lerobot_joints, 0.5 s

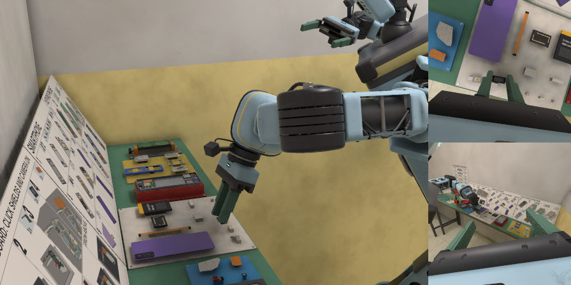R joints 114 120 -62 140 -4 39 -84, 322 -291 362, 54 84 -7, 79 -48 37, 110. L joints 134 58 -116 127 -115 82 108, 475 305 41, 33 24 -91, 58 -82 -1, 29. Torso joints 381. Base. Camera 195 1258 501, 28 -92 -29, -96 -28 -4
{"right_j1.pos": 114.4, "right_j2.pos": 120.3, "right_j3.pos": -61.8, "right_j4.pos": 139.8, "right_j5.pos": -4.4, "right_j6.pos": 38.5, "right_j7.pos": -83.8, "right_grip.pos": 100, "left_j1.pos": 134.5, "left_j2.pos": 57.5, "left_j3.pos": -115.7, "left_j4.pos": 127.2, "left_j5.pos": -114.6, "left_j6.pos": 82.2, "left_j7.pos": 107.8, "left_grip.pos": 27, "t1.pos": 381.3, "forward.pos": 0.0, "left.pos": 0.0, "turn_left.pos": 0.0}

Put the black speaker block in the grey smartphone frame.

{"right_j1.pos": 114.4, "right_j2.pos": 120.3, "right_j3.pos": -61.5, "right_j4.pos": 139.8, "right_j5.pos": -4.3, "right_j6.pos": 38.5, "right_j7.pos": -83.6, "right_grip.pos": 100, "left_j1.pos": 135.3, "left_j2.pos": 40.1, "left_j3.pos": -111.0, "left_j4.pos": 113.5, "left_j5.pos": -106.3, "left_j6.pos": 82.7, "left_j7.pos": 107.7, "left_grip.pos": 25, "t1.pos": 380.2, "forward.pos": 0.0, "left.pos": 0.3, "turn_left.pos": 0.0}
